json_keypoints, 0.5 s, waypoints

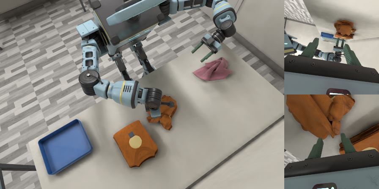R 610 -162 114, -2 1 -100, 93 -38 -2, 50. L 480 235 190, 1 -87 -50, 100 1 0, 70. Base. Camera 867 -329 999, -40 17 -90, 52 85 -7
{"right": {"points": [612.1, -164.0, 234.1, 577.5, -149.2, 114.9, 642.5, -175.7, 113.3]}, "left": {"points": [478.7, 339.4, 249.6, 524.8, 235.7, 190.1, 434.8, 234.7, 190.1]}, "base": [0.0, 0.0, 0.000]}

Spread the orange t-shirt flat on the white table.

{"right": {"points": [608.0, -165.7, 224.5, 584.5, -157.1, 105.0, 627.4, -171.2, 104.1]}, "left": {"points": [479.0, 338.0, 249.5, 524.8, 234.2, 189.9, 434.8, 233.6, 189.8]}}
